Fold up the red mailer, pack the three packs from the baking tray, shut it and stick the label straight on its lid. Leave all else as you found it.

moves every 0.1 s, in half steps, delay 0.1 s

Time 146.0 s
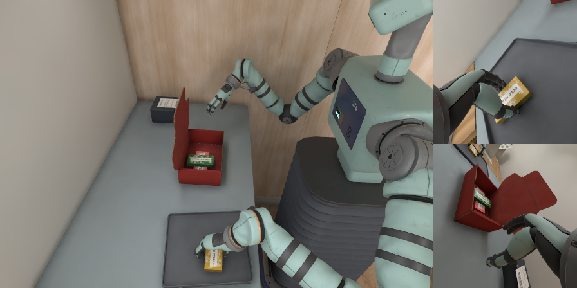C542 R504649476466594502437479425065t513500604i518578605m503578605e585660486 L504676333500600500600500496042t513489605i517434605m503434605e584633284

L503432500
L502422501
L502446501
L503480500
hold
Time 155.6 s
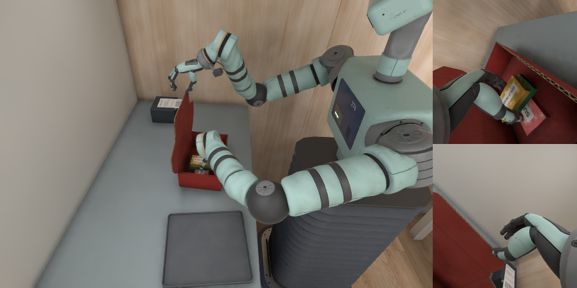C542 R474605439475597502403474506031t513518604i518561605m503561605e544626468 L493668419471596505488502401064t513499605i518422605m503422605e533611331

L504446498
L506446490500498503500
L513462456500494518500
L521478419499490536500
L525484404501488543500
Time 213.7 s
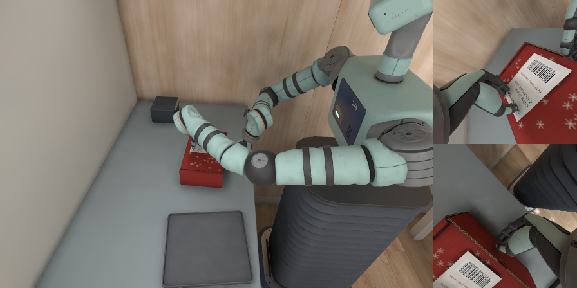C542 R518670429418557508557582494005t513531604i518548605m504550605e561642490 L484659433491600501491500400029t512482604i518440605m504439605e533613357

L549508491i500499500e499512460
Rt500497501m501500500 L550508493t502500500
L549508494
Rt500497501 L546506494t500499500
L546506494
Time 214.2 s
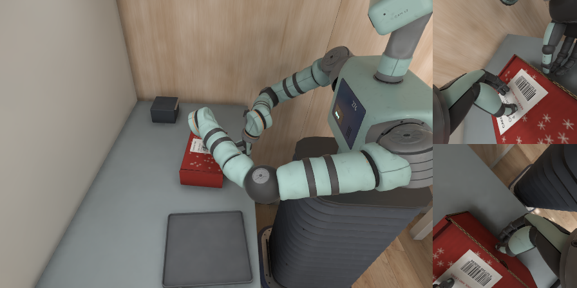C542 R518670429418557507557582494009t513529604i518551605m503551605e562642490 L496659431491600501491501400029t511482604i517440605m504439605e533616346

Rt500496501 L548504493t502495500i500502500m500502500
L548504493t503493499i500504499m500503499
R516486503e502500501 L536486491
R541468511t500495501 L517452488t501497500i500502500m500501500
R550452524t500494500i500505500m500505500 L503434474t500501500i500499500m500499500
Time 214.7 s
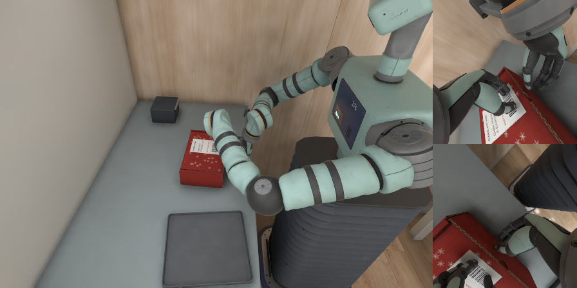C542 R519669429418557507557582494011t513527605i518551605m504551605e562642491 L507659430491600501491500400021t513476603i518443604m504442604e534617339

R540438539t500494499i500508500m500508500 L500440453t500508501i500493501m500494501
R527432549501500498500 L497454435t500515501i500487501m500488501
R515432551e489436551 L493466421t500516501i500487501m500488501
R506440546t500497500i500503500m500503500e497444544 L492472413
R495450537t500492500i500507500m500507500e499452536 L492472410
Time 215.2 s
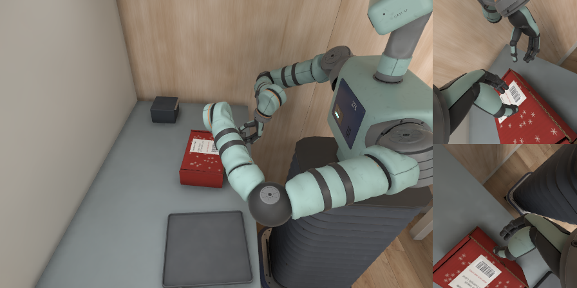C542 R528653440418557507556582494025t512521604i518558605m504558605e559629503 L506645416491600501491500400042t513487605i518432605m504432606e534609326

R488456529i500507500m500507500e499464526 L492472410
R484462526t500494500i500506500m500506500e500472518 L493472411
R487472518e500480513 L495478431
R495486509e500492503 L498490467
L501496493
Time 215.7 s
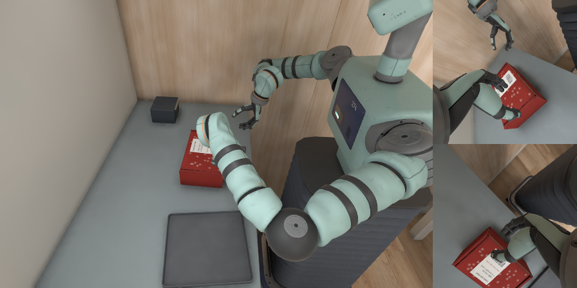C542 R525642448418557507557582495041t512513604i518566605m504566605e559619511 L504638394491600501491501400051t513493605i518429606m504429606e540605309

hold
hold
hold
hold
hold
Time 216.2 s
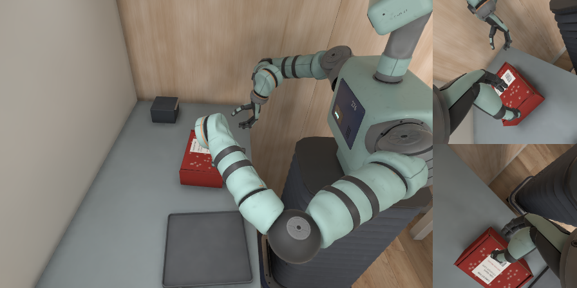C542 R525642449418557507557582495041t512513604i518566605m504567605e559619511 L504638393491600501490500400051t513493605i518429606m504429606e540605308

hold
hold
hold
hold
hold
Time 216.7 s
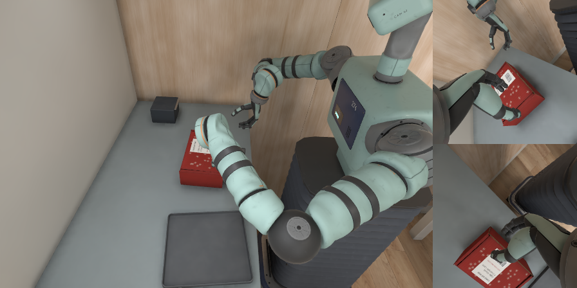C542 R525642449418557507557582495041t512513604i518566605m504567605e559619511 L504638393491600501490500400051t513493605i518429606m504429606e540605308

done
